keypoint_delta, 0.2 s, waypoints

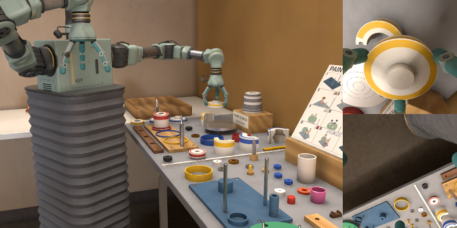R -295 103 1240, 0 100 0, 67 0 74, 142, tips 0 -82 147, 71 41 147, -71 41 147. L 229 353 1903, 0 100 0, 22 0 98, 91, tips 0 55 147, 46 -27 146, -46 -26 147. Base. Camera 473, 0 21 98, 100 2 0

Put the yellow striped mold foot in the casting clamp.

R500500500500500500500500500i500500500 L453500425527500474474499527t500483498i476513496m524513496 B500500500
